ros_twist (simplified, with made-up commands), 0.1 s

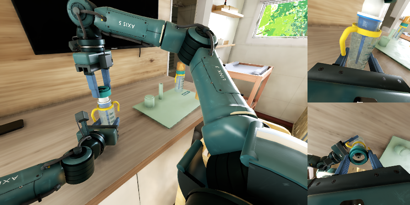R 468 -236 178, 0 0 -100, 45 -89 0, 54. L 471 -238 48, 67 -73 -16, -74 -68 -1, 55. Base. Head -49 29. Camera 89 -68 336, 58 -66 -48, -75 -66 0

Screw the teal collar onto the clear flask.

right_twist: {linear: {x: -0.001, y: -0.001, z: -0.071}, angular: {x: 0.00, y: 0.00, z: 0.00}}
right_gripper: {position: 0.049}
left_twist: {linear: {x: 0.000, y: 0.000, z: 0.000}, angular: {x: 0.00, y: 0.00, z: 0.00}}
left_gripper: {position: 0.041}
cmd_vel: {linear: {x: 0.000, y: 0.000}, angular: {z: 0.00}}
head: {pan: 0.00, tilt: 0.00}
